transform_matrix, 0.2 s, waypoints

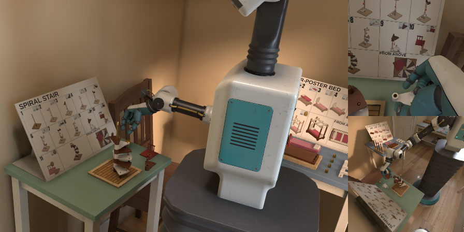R 501 -454 131, 23 42 -88, 87 -48 -1, 14, tips 15 27 124, 15 68 125, 6 44 74, -10 40 66, -22 39 59. Base. Camera -84 852 872, 26 -87 -42, -94 -33 10
matrix: 0.428 0.875 0.226 0.501 0.769 -0.484 0.418 -0.454 0.475 -0.005 -0.880 0.131; gripper: 0.014; thumb: 0.015 0.027 0.124; index: 0.015 0.068 0.125; middle: 0.006 0.044 0.074; ring: -0.010 0.040 0.066; little: -0.022 0.039 0.059
base: 0.000 0.000 0.000

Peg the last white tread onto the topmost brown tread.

matrix: 0.527 0.799 0.289 0.513 0.699 -0.601 0.386 -0.474 0.482 -0.002 -0.876 0.100; thumb: 0.015 0.026 0.124; index: 0.015 0.067 0.125; middle: 0.006 0.043 0.074; ring: -0.010 0.040 0.065; little: -0.021 0.039 0.059
base: 0.000 -0.001 0.000
